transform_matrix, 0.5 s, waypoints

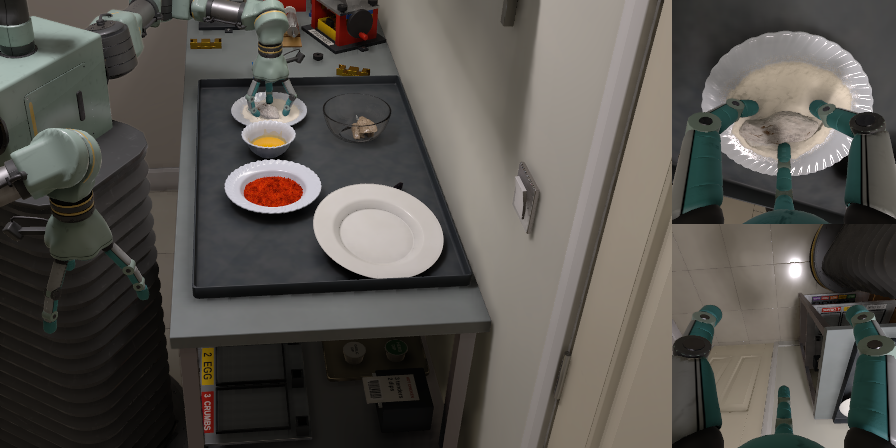R 418 -317 230, 0 0 -100, 0 100 0, 142, tips 0 -82 147, 71 41 147, -71 41 147. L 168 648 24, -1 0 -100, 100 8 -1, 66, tips 0 41 147, 36 -20 147, -36 -20 147. Base. Camera 1189 -1068 1108, -35 73 -59, 89 45 3
right matrix: -1.000 0.000 -0.002 0.418 0.000 1.000 -0.001 -0.317 0.002 -0.001 -1.000 0.230; gripper: 0.142; thumb: 0.000 -0.082 0.147; index: 0.071 0.041 0.147; middle: -0.071 0.041 0.147
left matrix: -0.079 0.997 -0.006 0.168 0.997 0.079 0.000 0.648 0.001 -0.006 -1.000 0.024; gripper: 0.066; thumb: 0.000 0.041 0.147; index: 0.036 -0.020 0.147; middle: -0.036 -0.020 0.147
base: 0.000 0.000 0.000

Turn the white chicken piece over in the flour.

right matrix: -1.000 0.000 -0.002 0.418 0.000 1.000 0.000 -0.317 0.002 0.000 -1.000 0.230
left matrix: -0.088 0.996 0.002 0.166 0.996 0.088 0.001 0.646 0.001 0.002 -1.000 0.024; gripper: 0.054; thumb: 0.000 0.034 0.147; index: 0.031 -0.018 0.147; middle: -0.031 -0.017 0.147
